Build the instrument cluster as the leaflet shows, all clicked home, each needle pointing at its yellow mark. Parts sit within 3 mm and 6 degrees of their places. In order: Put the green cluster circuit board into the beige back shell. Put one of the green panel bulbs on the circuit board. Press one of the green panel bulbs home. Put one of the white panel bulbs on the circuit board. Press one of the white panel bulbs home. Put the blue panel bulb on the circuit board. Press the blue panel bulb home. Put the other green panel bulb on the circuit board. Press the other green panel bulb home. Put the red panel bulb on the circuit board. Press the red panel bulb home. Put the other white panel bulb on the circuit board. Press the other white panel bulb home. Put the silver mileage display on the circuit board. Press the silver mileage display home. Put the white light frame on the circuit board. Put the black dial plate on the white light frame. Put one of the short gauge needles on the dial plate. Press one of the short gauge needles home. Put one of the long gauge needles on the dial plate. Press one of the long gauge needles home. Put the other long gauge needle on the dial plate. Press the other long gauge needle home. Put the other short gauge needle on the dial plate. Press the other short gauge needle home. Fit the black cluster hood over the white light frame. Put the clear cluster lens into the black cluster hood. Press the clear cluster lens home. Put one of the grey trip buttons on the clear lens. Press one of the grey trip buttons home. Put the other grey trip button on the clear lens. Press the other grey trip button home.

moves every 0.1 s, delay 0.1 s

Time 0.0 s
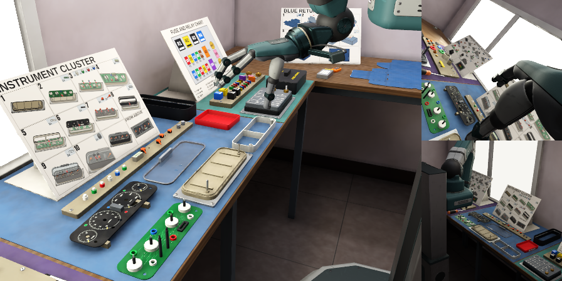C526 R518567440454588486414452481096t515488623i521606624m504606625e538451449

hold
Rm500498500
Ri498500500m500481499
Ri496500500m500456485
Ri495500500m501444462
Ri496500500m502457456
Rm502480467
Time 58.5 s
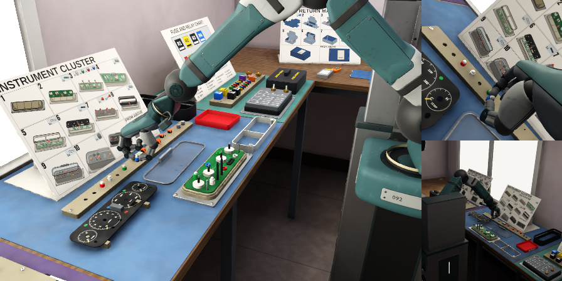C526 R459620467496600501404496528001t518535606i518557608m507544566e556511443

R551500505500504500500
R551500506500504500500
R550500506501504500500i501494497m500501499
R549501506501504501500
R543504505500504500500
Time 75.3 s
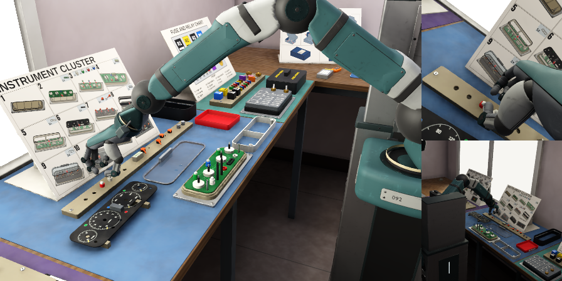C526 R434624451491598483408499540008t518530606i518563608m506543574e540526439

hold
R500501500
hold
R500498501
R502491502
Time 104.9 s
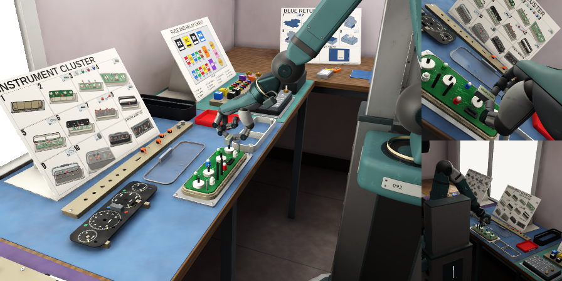C526 R514611474492600499410493543003t518534606i518559607m506545563e598493445

hold
R501505501
R501511502500501499500
R501514504
R501514504500501499500
R502514503500501499500
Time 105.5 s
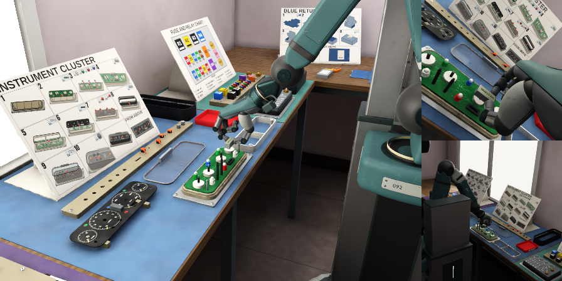C526 R514615476493600499410494544003t518534606i518559607m506545563e593494447

R502514503
R502513504500501499500
R501513504
R501513503499501499500
R501512503
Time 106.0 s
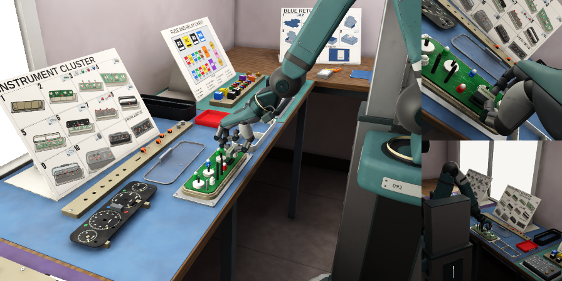C526 R515622477495600498411496545003t518534606i518559607m506545563e587496450

R501509502500501500500
R501506501
R501504500
hold
hold
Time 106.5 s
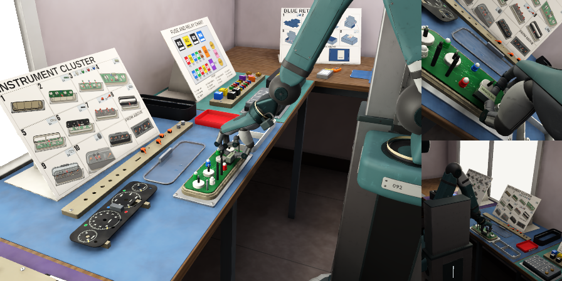C526 R515626478495600498411496546003t518534606i518559607m506545563e584497452

R500500500
Rt500504498i501495498
Rt500501499i500498499
Rt500499500i500501500
Rt500496502i500503500
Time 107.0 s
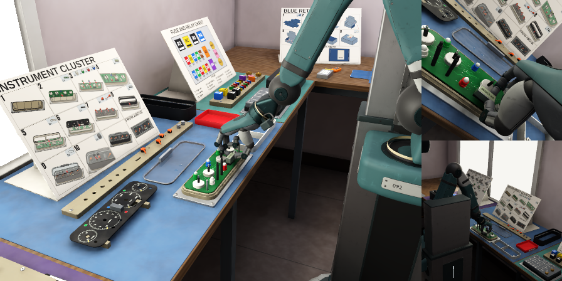C526 R515626478495600498411496546003t518534606i518559608m506545563e584497452

Rt500495501i500504500
hold
Rt500499499i499503500m500499503
Rm500499507
R500498500m500498507
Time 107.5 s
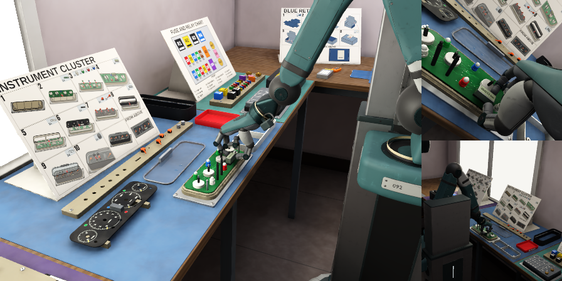C526 R515626478495600498411496546010t518529606i518564608m506544564e584497452

R501490500m500499507
R503482498500499499500m500500505
R510484490500496495500
R516493482500493492500
R514505485500494493500
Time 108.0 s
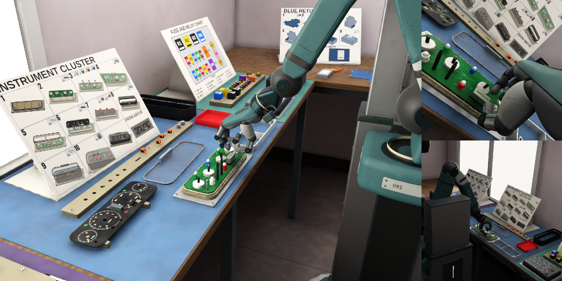C526 R518620475499600498409500542009t518530606i518565608m506543573e592494447

R508513491500496495500
R503515496m500500501
R502512498
R503509498
Ri500501502
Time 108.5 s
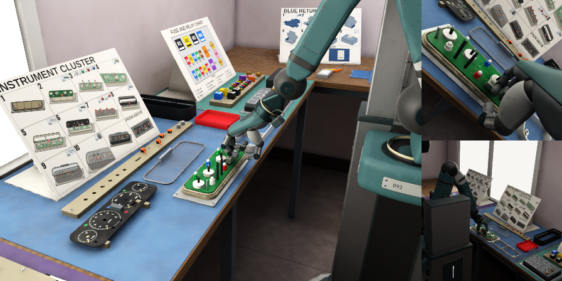C526 R522624472504600499407504538009t518530606i518564606m506543574e589495448

hold
Ri500501503
R502506499
R502501499i500501504
R502494499
R502490499i500500503
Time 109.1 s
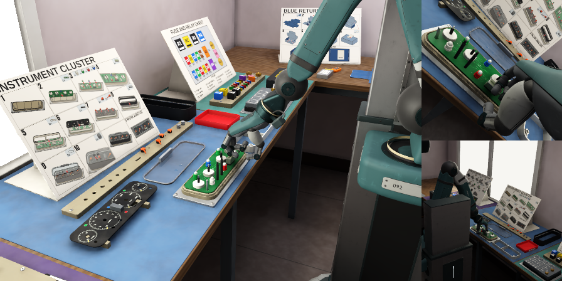C526 R522623472504600499408504538010t518530606i518565608m506543574e591494447

R500488500i500499500
R500492500i500499498
hold
hold
hold
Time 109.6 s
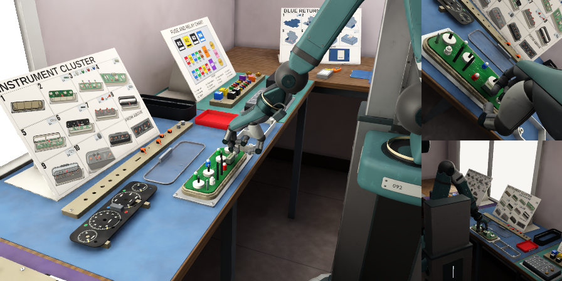C526 R522620472505600498408505538009t518530606i518564608m506543574e594493446

R500491500t499494501i499506500
R499482502500501500500t497484505i497517505
R495477512500503502500t498482513i497525516
R490480524501505503500t499475517i499525517
R488494530501506503500t500480513
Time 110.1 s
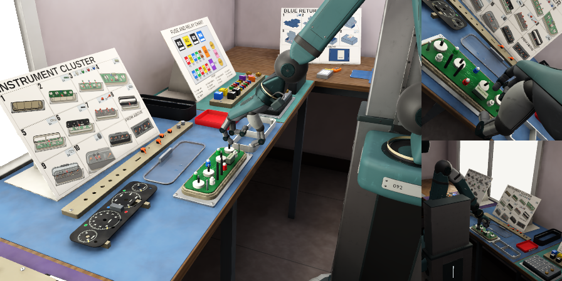C526 R520612476503600499409503541041t516511618i514590623m506543574e600492445

R489508529501505502500t502484506i501508502
R492515519501503502500t499493501i500503500
R497514509
R500508503
hold
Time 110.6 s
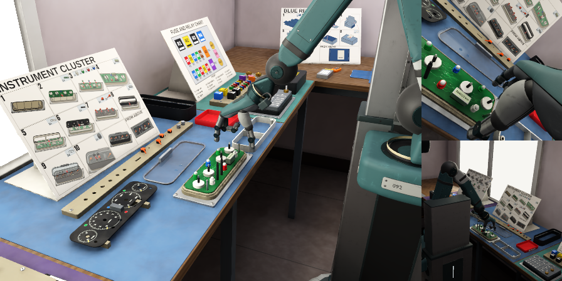C526 R516617485500600500411500546060t515495625i515598625m506543574e592495450

R500501501500500500500
hold
B499500500
B492500500
B479500500
B464500500
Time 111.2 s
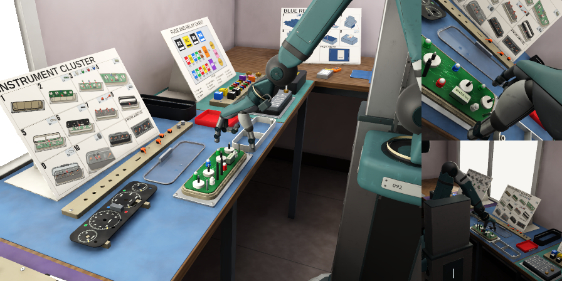C526 R517617486500600500411500546060t515495624i515598625m506543574e593495453

B452500501
B444500501
B440500501
B441500500
B445500500
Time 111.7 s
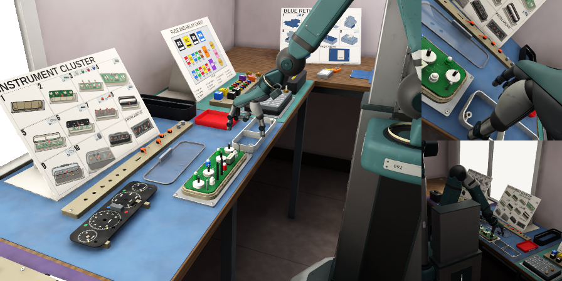C526 R529617511500600500411500546060t515495624i515598625m506543574e605495479

B455500500
B466500500
B481500500
R500500499
hold
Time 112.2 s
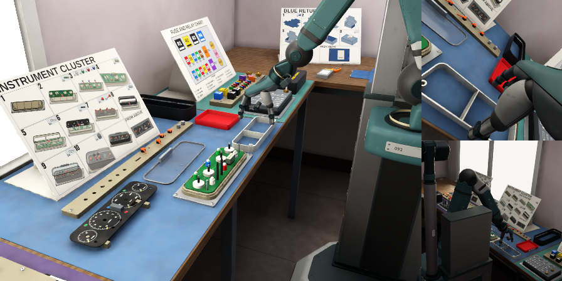C526 R537617528500600500411500546060t515495624i515598625m506543574e611495493

hold
hold
hold
hold
R500508500
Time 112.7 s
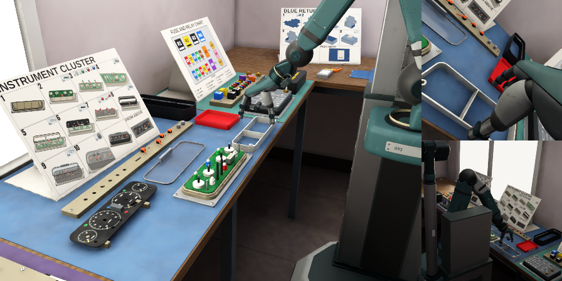C526 R536617527500600500411500546060t515495624i515598625m506543574e611495493

R500515500
R500519500
R500519500
R500516500
R500512500
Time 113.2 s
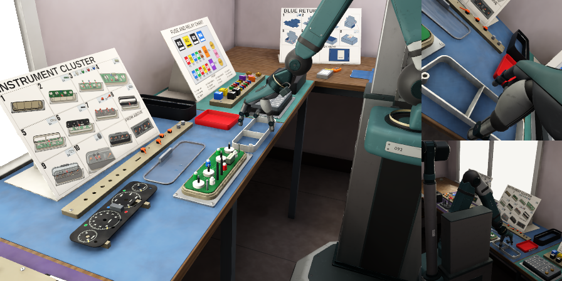C526 R536625528500600500411500546060t515495624i515598625m506543574e604498496

R501507500
hold
R500500500
hold
Rt500505500i500495500
hold
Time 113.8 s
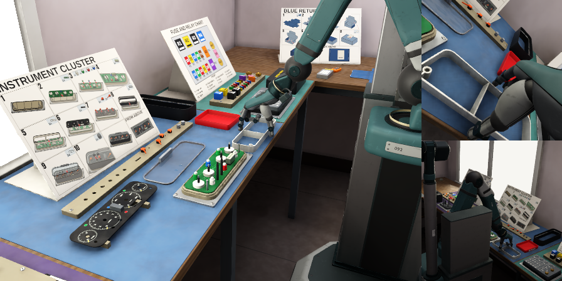C526 R536627528500600500411500546059t515496625i515597626m506543574e602498497

hold
Rt500504500i500496499
Rt500504499i500495498
Rt500504497i500495495
Rt500505495i500494493
Rt500506500i500496501m500500499
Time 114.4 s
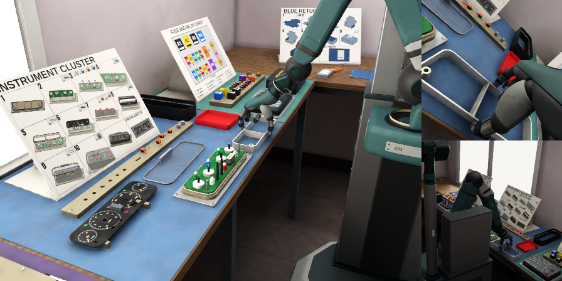C526 R536627528500600500411500546048t515503622i515589621m506543574e602498497

Rt500509503i500491504m500500497
Rt501513503i501487504
R500499500i501486501m500500497
R500491500t500514500i501486498m500500497
R500482500m500500497
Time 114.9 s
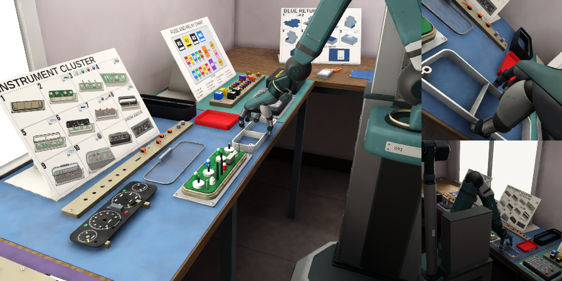C526 R536626528500600500411500546047t515504624i515588624m506543570e604498497

R500470500m500500497
R499462500t501514500i501487499m500500497
R497461500
R494467501m500500497
R491482501500499500500
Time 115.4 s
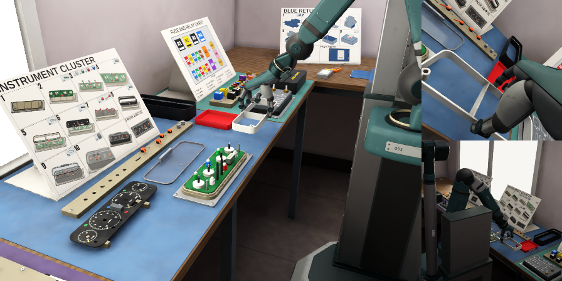C526 R535609528500600500411500546047t515504624i515588623m506543566e617493490

R490495501
R493501501m500501498
hold
hold
hold
B503500500
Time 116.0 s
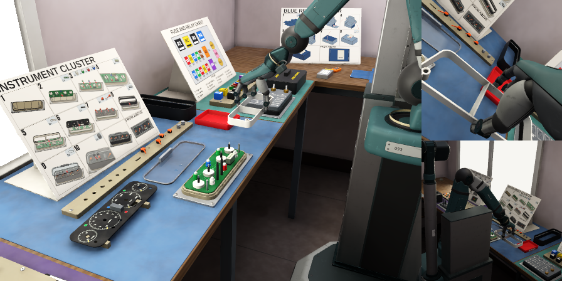C526 R532608528500600500411500545047t515504624i515588623m506544563e616493490

B512500500
B524500500
B537500501
B548500501
B557500501
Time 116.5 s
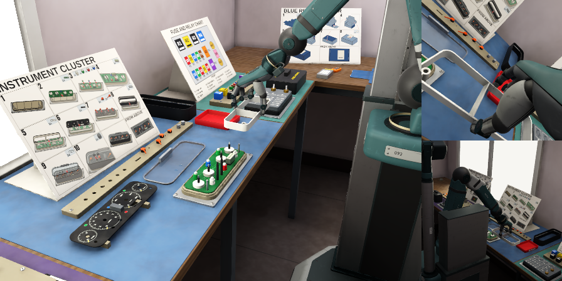C526 R528608517500600500411500545047t515504624i515588623m506544563e610493477

B562500500
B565500500
B565500501
B562500501
B557500501
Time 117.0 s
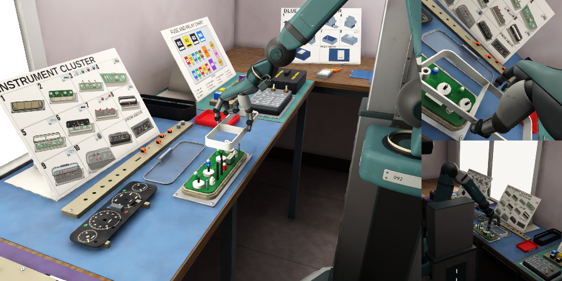C526 R514608487500600500411500545047t515504624i515588623m506544563e596493446

B549500500
B539500500
B527500500
B513500500
hold
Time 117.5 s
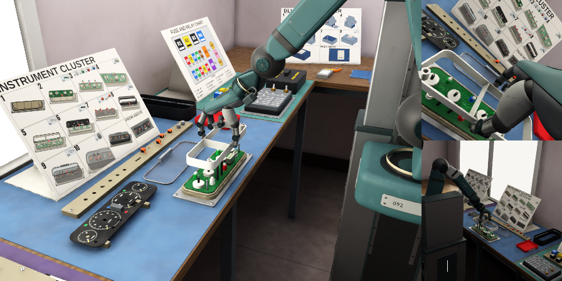C526 R505608468500600500411500545047t515504624i515588623m506544563e588493430

hold
hold
hold
hold
R499502501499500499500
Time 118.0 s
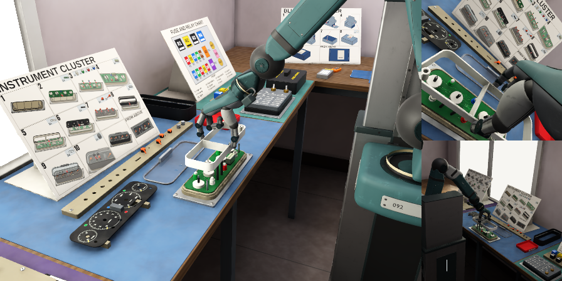C526 R505608468500600500411500545047t515504624i515588623m506544563e588493430

R497506501498500497500
R497510501
R499513500
R501514499
R500515500
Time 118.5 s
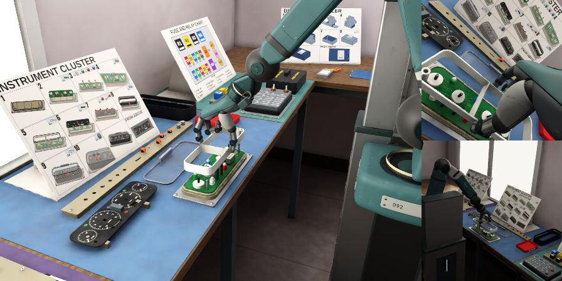C526 R504612468503600498411503545047t515504624i515588623m506544563e584495433

R500513500
R500510500
hold
hold
hold
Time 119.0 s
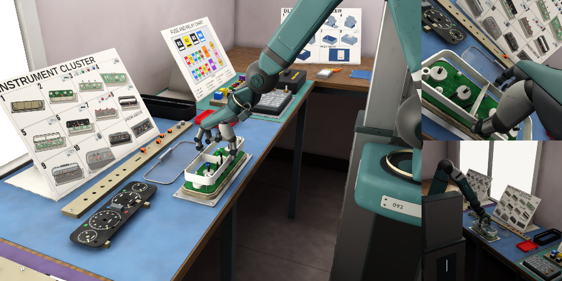C526 R504617468503600498411503545047t515504624i515588623m506544563e580496434

R500506500
R500512500
R500513500
R500510500
hold
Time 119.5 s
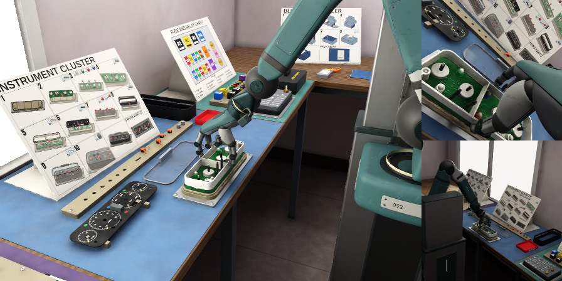C526 R504621468503600498411503545047t515504624i515588623m506544563e577497436

R500502500
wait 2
Rt500510500i500490500
Rt500503500i500497500
Rt500499500i500501502
Rt500497500i500503502
Rt500495500i500505502
Rt500494500i500507501m500499505
